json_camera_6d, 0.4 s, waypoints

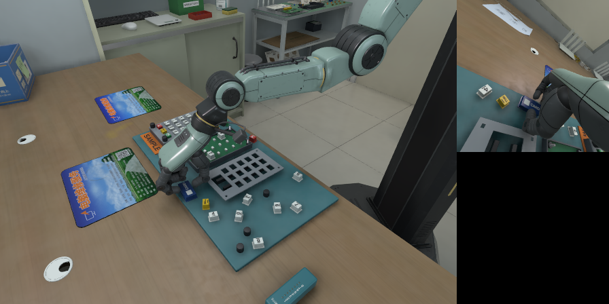R -105 92 696, 3 78 62, -91 28 -31, 16, tips 22 32 129, 23 81 130, 8 52 89, -13 48 80. Base. Camera 522, -2 -78 -62
{"arm": {"position": [-0.105, 0.092, 0.696], "rotation": [0.413, 0.558, -0.720, -0.910, 0.278, -0.306], "gripper": 0.016, "thumb": [0.022, 0.032, 0.129], "index": [0.023, 0.081, 0.130], "middle": [0.008, 0.052, 0.089], "ring": [-0.013, 0.048, 0.080]}, "base": [0.000, 0.000, 0.000]}

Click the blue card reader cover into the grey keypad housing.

{"arm": {"position": [-0.105, 0.092, 0.697], "rotation": [0.414, 0.559, -0.718, -0.910, 0.277, -0.310], "gripper": 0.012, "thumb": [0.022, 0.035, 0.129], "index": [0.023, 0.077, 0.130], "middle": [0.008, 0.053, 0.089], "ring": [-0.013, 0.048, 0.080]}, "base": [0.000, 0.000, -0.001]}
